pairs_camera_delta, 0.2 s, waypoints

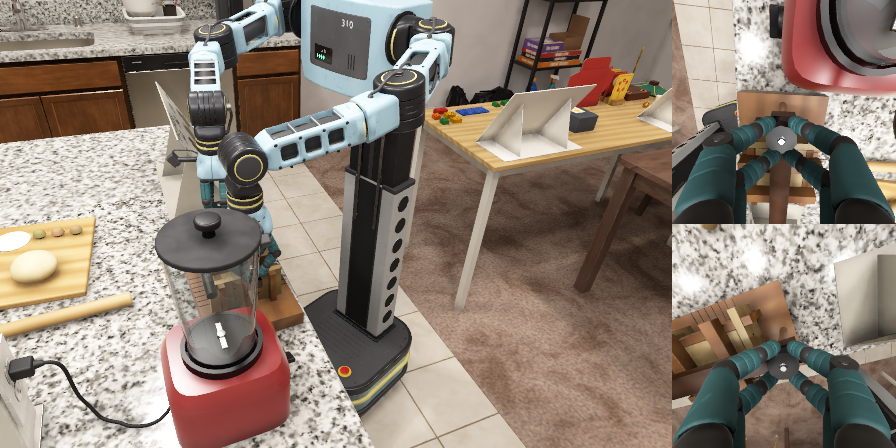R -257 -41 1054, -4 82 57, -13 -57 81, 6, tips 19 -11 130, 19 11 130, -19 13 130, -19 -14 130. L -158 79 882, -5 82 56, -88 23 -41, 12, tips 19 12 130, 19 -16 131, -19 -10 129, -19 7 128. Base. Camera 729, 5 -83 -56

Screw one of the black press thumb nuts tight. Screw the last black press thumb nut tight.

R: position x=+1 y=+0 z=+0 rotation rx=+0.1 ry=-0.2 rz=+0.0 grip=+2 thumb thumb_x=+0 thumb_y=-2 thumb_z=+0 index index_x=+0 index_y=+2 index_z=+0 middle middle_x=+0 middle_y=+2 middle_z=+0 ring ring_x=+0 ring_y=-2 ring_z=+0 | L: position x=+4 y=+2 z=-3 rotation rx=-0.1 ry=+0.1 rz=-0.1 grip=+2 thumb thumb_x=+0 thumb_y=+2 thumb_z=+0 index index_x=+0 index_y=-2 index_z=+0 middle middle_x=+0 middle_y=-2 middle_z=+0 ring ring_x=+0 ring_y=+2 ring_z=+0 | base forward=+0 left=+0 turn_left=+0.0
